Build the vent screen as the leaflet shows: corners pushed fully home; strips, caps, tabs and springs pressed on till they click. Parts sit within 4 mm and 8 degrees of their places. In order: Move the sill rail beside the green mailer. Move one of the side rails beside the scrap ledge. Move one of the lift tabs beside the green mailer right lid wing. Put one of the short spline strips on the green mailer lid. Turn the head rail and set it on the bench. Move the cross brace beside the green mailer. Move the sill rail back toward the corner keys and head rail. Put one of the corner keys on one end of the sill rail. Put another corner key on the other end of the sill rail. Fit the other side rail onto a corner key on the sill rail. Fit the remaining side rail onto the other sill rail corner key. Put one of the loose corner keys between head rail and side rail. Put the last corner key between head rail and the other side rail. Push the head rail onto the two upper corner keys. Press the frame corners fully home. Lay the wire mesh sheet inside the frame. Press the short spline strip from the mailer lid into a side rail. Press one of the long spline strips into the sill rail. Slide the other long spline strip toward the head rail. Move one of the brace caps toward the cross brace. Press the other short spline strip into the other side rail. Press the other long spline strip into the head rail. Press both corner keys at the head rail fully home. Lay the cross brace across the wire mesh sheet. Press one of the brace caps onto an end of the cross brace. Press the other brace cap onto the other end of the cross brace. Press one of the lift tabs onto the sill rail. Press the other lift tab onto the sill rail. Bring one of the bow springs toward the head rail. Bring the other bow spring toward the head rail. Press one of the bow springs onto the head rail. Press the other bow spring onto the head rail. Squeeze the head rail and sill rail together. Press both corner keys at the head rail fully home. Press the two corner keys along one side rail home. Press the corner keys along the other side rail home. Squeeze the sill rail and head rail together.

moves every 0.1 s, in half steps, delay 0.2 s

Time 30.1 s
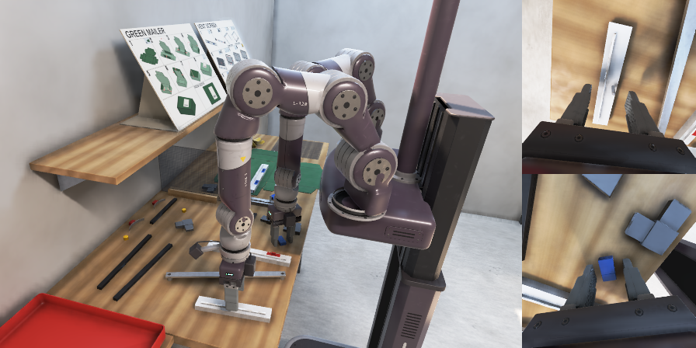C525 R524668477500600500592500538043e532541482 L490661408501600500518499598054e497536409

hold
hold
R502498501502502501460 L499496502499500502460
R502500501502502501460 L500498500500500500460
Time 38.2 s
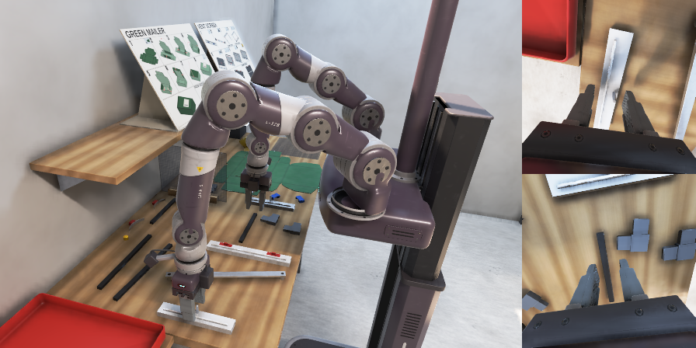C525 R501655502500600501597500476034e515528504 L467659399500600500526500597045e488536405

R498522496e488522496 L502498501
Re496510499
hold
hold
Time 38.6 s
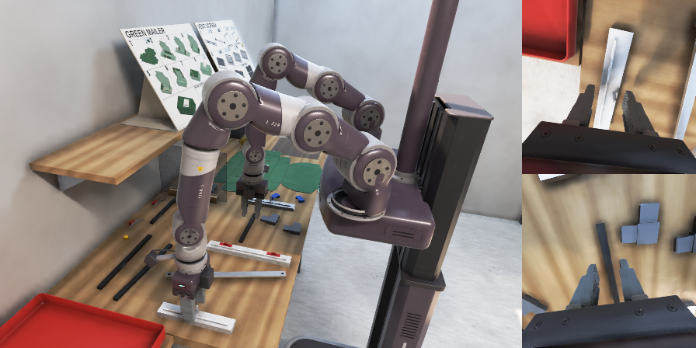C525 R499659500500600500596500473034e512533502 L467659399500600500526500597045e488536405

hold
R500516503
R499534504
R501540506
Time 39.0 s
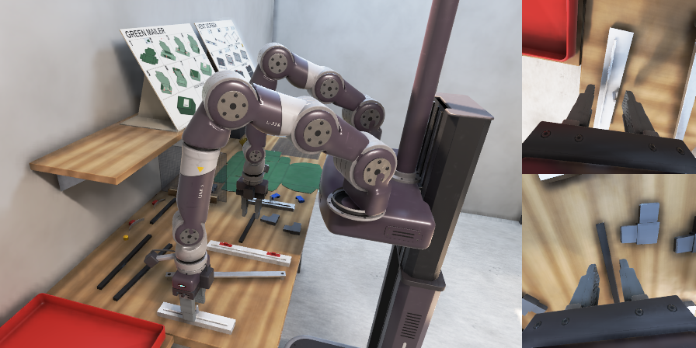C525 R499661500500600500596500473034e512534502 L467659399500600500526500597045e488536404

R502534504
R503524502
R502514501
hold
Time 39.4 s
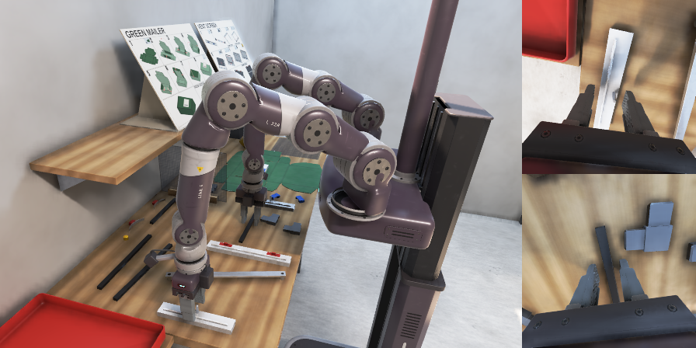C525 R499668501500600500596500473034e509541502 L467659399500600500526500597045e488536404

hold
hold
R502498501
R502496501500500500466
hold
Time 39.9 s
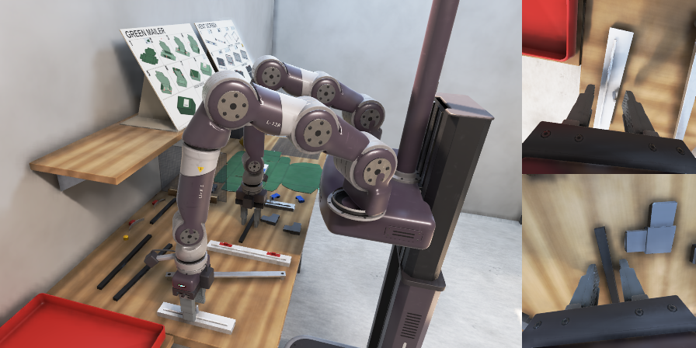C525 R499668501500600500596500473034e508541502 L467659399500600500526500597045e488536404

R503496500
hold
hold
hold
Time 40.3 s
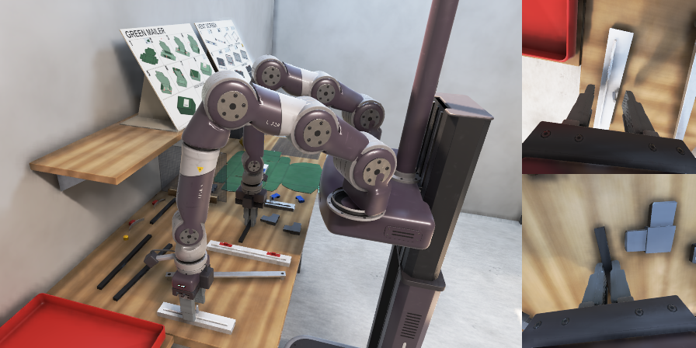C525 R499668501500600500596500473012e509541502 L467659399500600500526500597045e488536404

R502468501
R505438506500502500500
R520424530500516500500
R540432560500532500500
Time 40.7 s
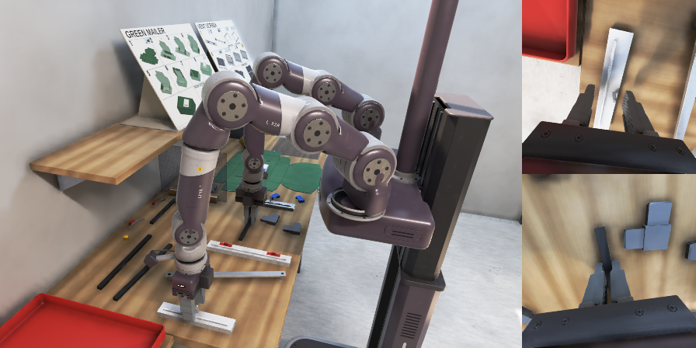C525 R499662501500600500596500473012e511535503 L467659399500600500526500597045e488536404

R555458588500548500500
R563484604498556499500
R568498610498560499500
R571500609498562499500
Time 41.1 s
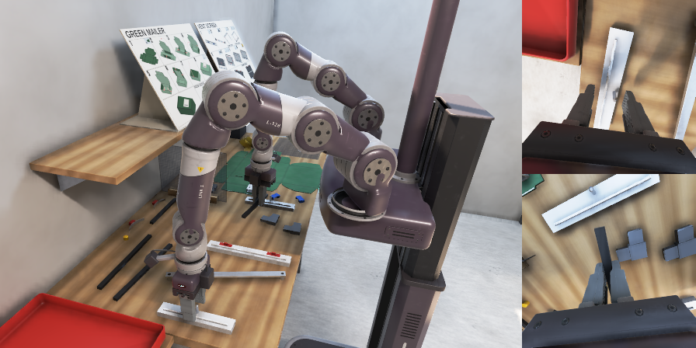C525 R508653517499600500584501446012e516526516 L467659399500600500526500597045e488536405

R568500610501562498500
R569500608503560500500
R571498609503562500500
R571498609501562498500
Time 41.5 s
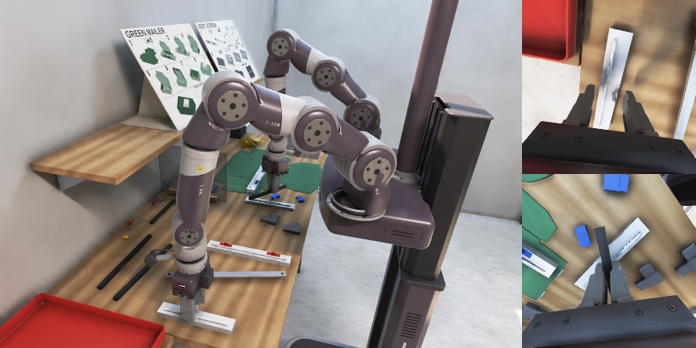C525 R522653538499600499553499415012e522526539 L467659400500600500526500597045e488536404

R569500608501562498500
R569500608501562498500
R569500608501562498500
R566502606501558498500
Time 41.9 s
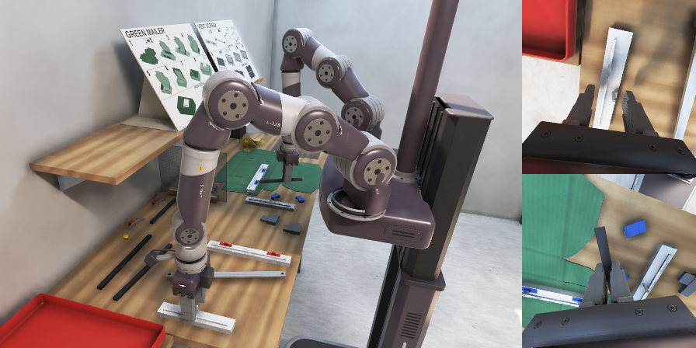C525 R538653563499600499507499400012e538526560 L467659400500600500526500597045e488536404

R555522588501548498500
R540540564501536498500
R520548537502520501500
R508546513
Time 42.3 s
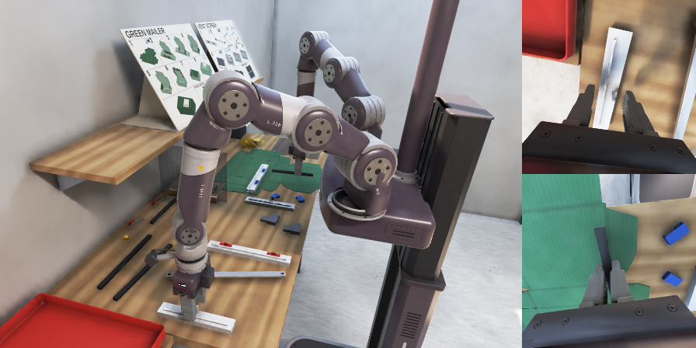C525 R548659579500600499476499403012e550530573 L467659400500600500526500597045e488536404

R503530500
R501510498
hold
hold
